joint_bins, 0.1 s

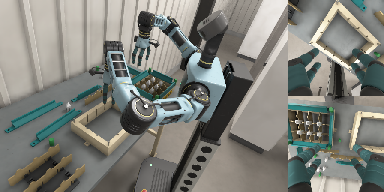R joints 119 34 -86 106 119 -105 -1, 376 -95 317, -1 -6 -100, 23 97 -6, 70, tips 19 -42 131, 19 45 131, -19 45 131, -19 -45 131. L joints 99 52 -78 108 -78 106 -13, 437 205 245, -1 0 -100, 33 -94 0, 72, tips 19 43 131, 19 -45 131, -19 -45 131, -19 45 131. Torso joints 704. Base. Camera 207 867 760, 9 -81 -57, -96 -23 17

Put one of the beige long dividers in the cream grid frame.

125 131 119 127 121 132 135 111 128 130 128 128 125 128 128 125 128 128 131 128 125 116 124 121 124 123 154 119 128 125 128 128 131 128 128 131 128 128 125 128 128 128 128 128
